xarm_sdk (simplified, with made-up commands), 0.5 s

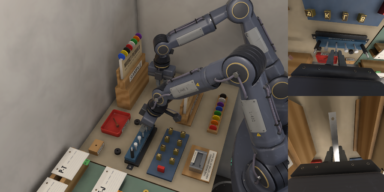R 529 -163 116, 0 0 -100, -100 6 0, 17. L 536 69 93, 39 -2 -92, 6 100 0, 12. Base. Camera 247 808 962, 27 -70 -66, -94 -33 -3
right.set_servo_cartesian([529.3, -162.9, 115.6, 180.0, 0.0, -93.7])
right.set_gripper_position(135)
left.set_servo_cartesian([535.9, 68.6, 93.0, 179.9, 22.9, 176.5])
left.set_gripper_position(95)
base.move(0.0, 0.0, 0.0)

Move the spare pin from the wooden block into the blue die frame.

right.set_servo_cartesian([529.2, -162.7, 116.5, 180.0, 0.0, -93.7])
right.set_gripper_position(2)
left.set_servo_cartesian([535.5, 68.8, 88.2, 180.0, 23.0, 176.4])
left.set_gripper_position(2)
base.move(0.1, 0.0, 0.0)
